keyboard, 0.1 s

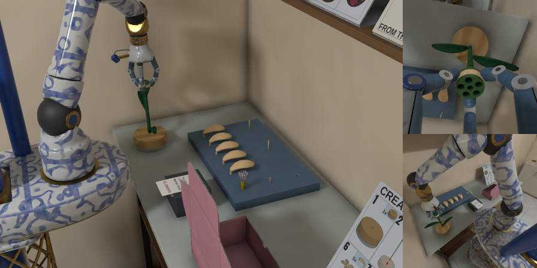R -227 719 1647, 1 100 0, 3 0 100, 32, tips 0 -24 145, 21 12 145, -21 12 145. Base. Camera 958, -2 49 87, 100 4 0

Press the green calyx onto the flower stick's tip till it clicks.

> a1 r3 x15
